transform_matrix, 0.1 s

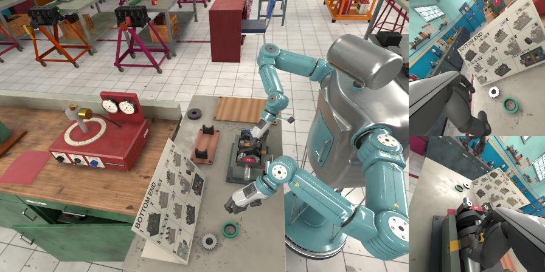R 415 26 130, 0 0 -100, 80 60 0, 5, tips 16 32 106, 18 60 108, 7 44 71. L 507 385 202, 0 0 -100, -95 -31 0, 31, tips 16 -15 108, 16 -79 109, 6 -44 74. Base. Camera 561 781 938, 9 -71 -70, -100 -6 -7
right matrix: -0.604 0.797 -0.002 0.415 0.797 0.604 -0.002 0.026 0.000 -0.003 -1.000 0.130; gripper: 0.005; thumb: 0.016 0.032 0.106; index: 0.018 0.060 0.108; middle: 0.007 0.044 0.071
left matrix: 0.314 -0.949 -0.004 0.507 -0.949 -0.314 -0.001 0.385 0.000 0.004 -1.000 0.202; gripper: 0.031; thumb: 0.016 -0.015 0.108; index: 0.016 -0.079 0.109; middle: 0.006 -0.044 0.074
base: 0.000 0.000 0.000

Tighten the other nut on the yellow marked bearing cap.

right matrix: -0.287 0.958 -0.003 0.415 0.958 0.287 -0.001 0.025 0.000 -0.003 -1.000 0.130; gripper: 0.000; thumb: 0.018 0.043 0.102; index: 0.020 0.048 0.102; middle: 0.007 0.044 0.068
left matrix: 0.314 -0.949 -0.003 0.508 -0.949 -0.314 -0.001 0.384 0.000 0.003 -1.000 0.202
